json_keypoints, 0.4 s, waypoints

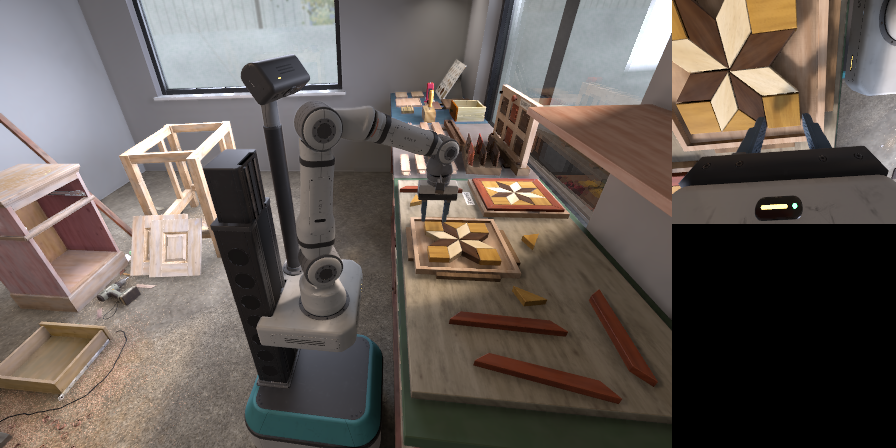R 399 173 80, 0 -1 -100, -100 0 0, 52. Base. Camera 247 -730 630, -15 83 -54, 99 14 -5
{"arm": {"points": [399.4, 173.8, 199.9, 435.3, 172.6, 79.9, 363.2, 172.9, 79.9]}, "base": [0.0, 0.0, 0.000]}

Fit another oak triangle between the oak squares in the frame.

{"arm": {"points": [371.5, 334.9, 204.2, 406.0, 324.9, 84.2, 336.2, 342.8, 84.3]}}
